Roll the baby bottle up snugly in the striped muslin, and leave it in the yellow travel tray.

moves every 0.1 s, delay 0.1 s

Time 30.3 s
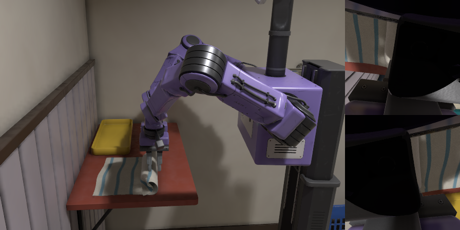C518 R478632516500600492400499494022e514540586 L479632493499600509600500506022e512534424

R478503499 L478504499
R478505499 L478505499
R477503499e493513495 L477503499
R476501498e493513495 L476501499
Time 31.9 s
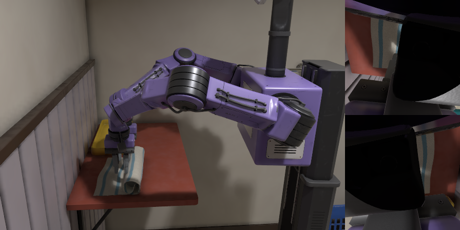C518 R452634514500600491400500494022e507552576 L453634492499600509600500506022e505545430

R499500500
R500493500
R503487500
R515485501
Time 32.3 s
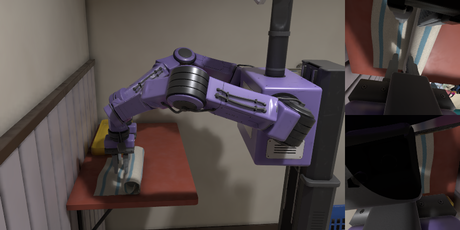C518 R452632514500600491400500494022e508550576 L453634492499600509600500506022e505545430

R530489502e509483517
R541496502e510484521
R543503502 L501499500
R534510502 L501494500
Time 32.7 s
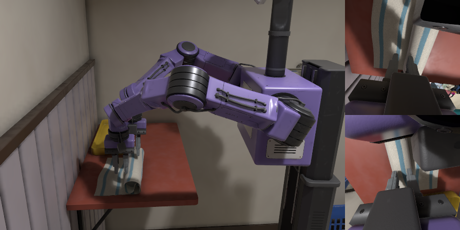C518 R465629515500600491400499494022e511544583 L453634492499600509600500506022e505545430

R522513501 L502489500e502496496
R510511500 L514487501e506490492
L528490502e509485489
L540496502e511482488
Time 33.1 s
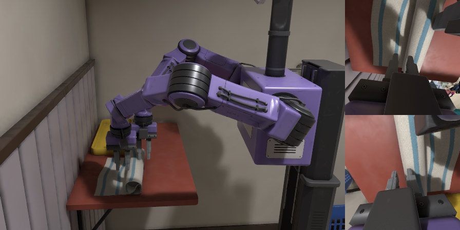C518 R471633515500600491400499494022e512544585 L458630492499600509600500506022e507542428

L542502502e510485490
R498502500 L533510501
R495503500 L519514501
R488501500 L501510500
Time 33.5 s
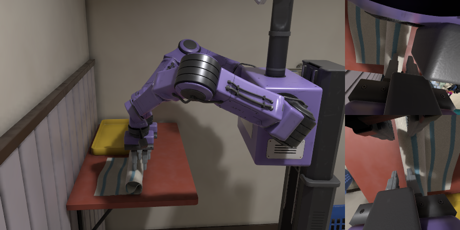C518 R470633515500600491400499494022e512544584 L470632493499600509600501506022e510538425

R482500499 L487503500
R477500499 L478502499
R475501499 L475502499
R475502499 L475503499
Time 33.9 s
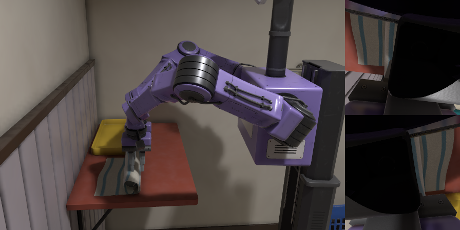C518 R463632515500600491400499494022e510546582 L464632492499600509600501506022e508540427

R475503499 L476503499
R476504499 L476504499
R476505499 L476505499
R476504499 L475503499
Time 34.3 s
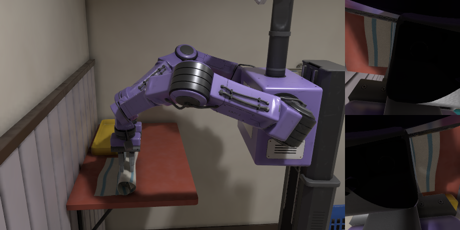C518 R454632514500600491400499494022e508550577 L456633492499600509600500506022e506544429

R475501499e493516487 L475501499
R474500499 L474502499
R473502499 L473502499e492517509
R473503499 L473503500
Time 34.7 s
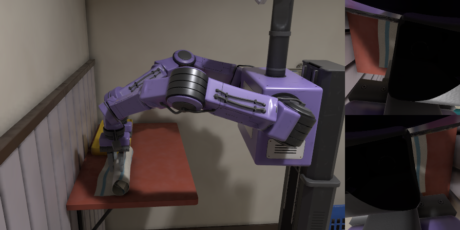C518 R446632514500600491400500495022e506555572 L447632491500600509600500506022e504548433

R473504499 L473504499
R473506499 L474505500
R476508500 L476506500
R484507500 L483505500
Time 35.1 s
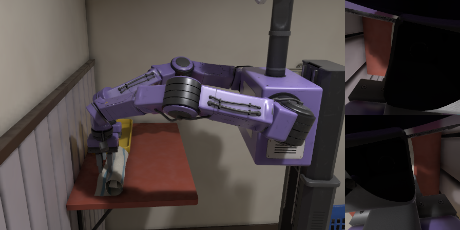C518 R436633513501600491400500495022e504561563 L438633491500600509600500506022e502554438

R492505500
R498503500
hold
hold
